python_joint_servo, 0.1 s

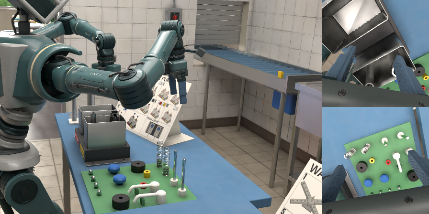R joints 104 85 -77 115 -84 109 -124, 361 -415 316, 14 -6 -99, -44 -90 -1, 101. L joints 111 15 -99 111 -72 79 -63, 345 -11 234, 1 -2 -100, 41 -91 2, 63. Torso joints 426. Base. Camera -458 -1290 623, 62 73 -28, 77 -64 4
right.servo_j([1.815, 1.487, -1.340, 2.016, -1.468, 1.895, -2.156])
right.gripper.move(0.101)
left.servo_j([1.940, 0.264, -1.730, 1.929, -1.264, 1.375, -1.105])
left.gripper.move(0.063)
torso.move(0.426)
base.move(0.000, 0.000, 0.000)

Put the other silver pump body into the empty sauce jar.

right.servo_j([1.814, 1.488, -1.341, 2.017, -1.469, 1.893, -2.155])
left.servo_j([1.956, 0.430, -1.764, 2.011, -1.272, 1.387, -1.203])
torso.move(0.427)
